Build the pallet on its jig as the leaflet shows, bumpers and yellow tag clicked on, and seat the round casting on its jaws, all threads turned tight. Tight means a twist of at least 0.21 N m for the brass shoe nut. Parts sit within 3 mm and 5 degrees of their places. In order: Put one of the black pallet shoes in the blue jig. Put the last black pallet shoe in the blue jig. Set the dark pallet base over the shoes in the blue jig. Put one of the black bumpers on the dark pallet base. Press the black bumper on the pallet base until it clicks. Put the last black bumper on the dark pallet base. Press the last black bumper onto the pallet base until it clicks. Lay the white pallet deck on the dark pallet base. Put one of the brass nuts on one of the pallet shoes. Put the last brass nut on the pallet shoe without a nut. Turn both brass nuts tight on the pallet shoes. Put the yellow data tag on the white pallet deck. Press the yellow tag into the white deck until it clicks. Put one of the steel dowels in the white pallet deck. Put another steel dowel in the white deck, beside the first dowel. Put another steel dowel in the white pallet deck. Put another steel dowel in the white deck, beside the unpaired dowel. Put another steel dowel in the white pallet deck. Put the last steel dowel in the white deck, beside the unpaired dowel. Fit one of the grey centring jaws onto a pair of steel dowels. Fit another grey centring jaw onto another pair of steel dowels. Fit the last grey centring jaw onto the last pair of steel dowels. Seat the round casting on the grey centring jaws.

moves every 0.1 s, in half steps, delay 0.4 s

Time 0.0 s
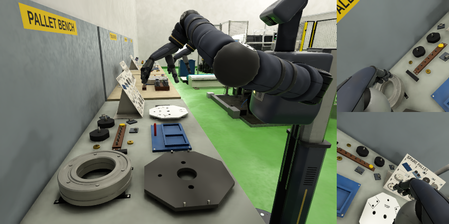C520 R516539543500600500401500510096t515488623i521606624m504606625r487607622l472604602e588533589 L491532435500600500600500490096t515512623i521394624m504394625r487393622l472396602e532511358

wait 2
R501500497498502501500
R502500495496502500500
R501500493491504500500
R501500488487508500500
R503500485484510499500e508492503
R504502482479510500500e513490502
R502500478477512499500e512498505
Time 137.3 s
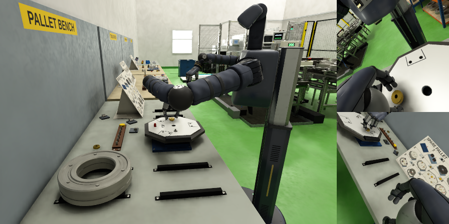C520 R546574620500600500416500445034t515522624i524571626m507571626r490540566l479539560e643533647 L503593504503600501408503462040t515480625i523426626m506426626r490460565l479461559e509547428

L483476464500444500500
L481480465498444501500
L482482466498444501500
L481484465500444500500
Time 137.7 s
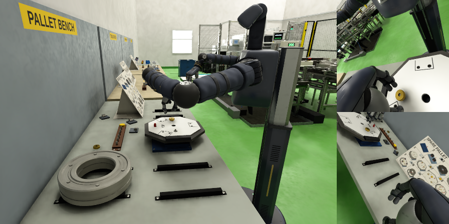C520 R546574620500600500416499445034t515522624i524571626m507571626r490540566l479539560e643533647 L500582499502600501425502434040t515480625i523426626m506426626r490460566l479461559e513542418

L480486463499444503500
L482486462499444503500
L481486460500444500500
L478486457500448500500
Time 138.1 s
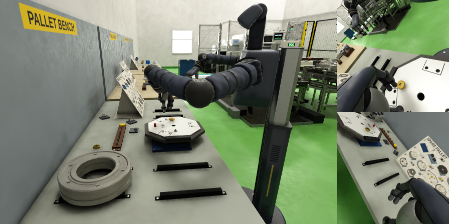C520 R546574620500600499416500445034t515522624i524571626m507571626r490540566l479539560e643533647 L496578491501600500459501409040t515480625i523426626m506426626r490460566l479461559e522538405

L478486457501454502500
L482490466501466502500
L491494478498480501500
L495498491
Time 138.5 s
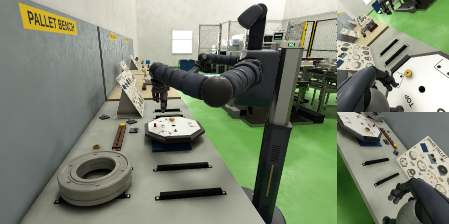C520 R546574620500600500416500445034t515522624i524571626m507571626r490540566l479539560e643533647 L492575482501600500501500400040t515480625i523426626m506426626r490460566l479461559e533534395

hold
hold
L500500500
B500500501
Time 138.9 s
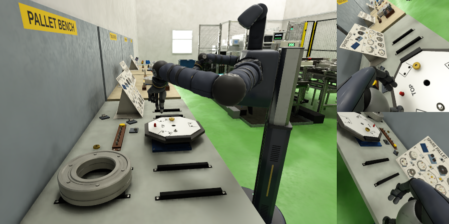C520 R546573620500600500416500445034t515522624i524571626m507571626r490540566l479539560e643533647 L488573476500600500523500403040t515480625i523426626m506426626r490460566l479461559e540532390

B503500507
B508500518
B513500532
R495502498 L496502497 B517501544
B522501555
